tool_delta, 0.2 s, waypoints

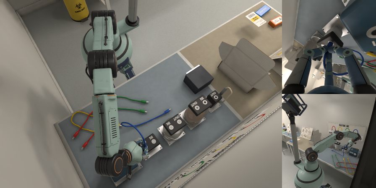R -3 866 124, 45 83 34, -75 14 65, 2, tips 0 -10 147, 5 3 144, -9 5 148. Base. Camera 991, -1 91 41, 100 2 0

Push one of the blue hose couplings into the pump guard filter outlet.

R505501507499501501498t500507497i498499499m510494495 B500500500
